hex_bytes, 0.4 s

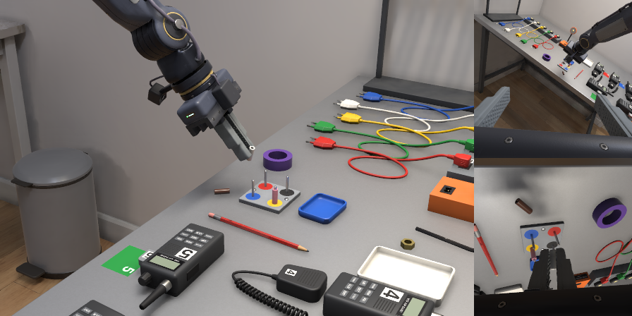R 11 450 965, 56 83 -5, 38 -20 90, 8. L -492 250 1160, 93 32 -18, -7 -32 -94, 110. Camera 527, 0 43 90, 100 0 0

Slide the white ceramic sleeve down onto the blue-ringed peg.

7AC7158417DE5B355CFFF800800800800800800000
